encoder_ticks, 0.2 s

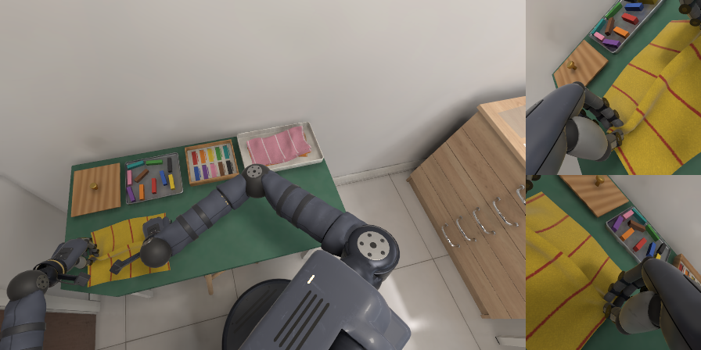R joints 77 -2 -92 86 -139 96 -78, 521 106 44, 0 0 -100, 97 -24 0, 0, tips 17 44 122, 21 58 125, 4 57 124, -12 54 121, -28 55 109. L joints 67 56 -71 84 90 -53 -20, 608 289 44, 0 0 -100, -74 67 0, 4, tips 16 -42 122, 21 -56 125, 4 -65 124, -13 -57 122, -28 -60 109. Torso joints 588. Base. Camera 146 45 924, 33 -34 -88, -68 -73 3
2928,2022,1001,3029,472,3140,1159,0,17,44,122,21,58,125,4,57,124,-12,54,121,-28,55,109,2805,2689,1240,3007,3068,1448,1816,4,16,-42,122,21,-56,125,4,-65,124,-13,-57,122,-28,-60,109,588,0,0,2048

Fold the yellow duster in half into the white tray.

2937,2024,1007,3036,480,3147,1158,0,16,51,119,21,53,123,4,55,123,-12,54,121,-28,55,109,2812,2691,1243,3011,3069,1438,1820,0,16,-49,119,20,-50,123,4,-65,124,-13,-58,122,-28,-60,109,588,0,0,2048
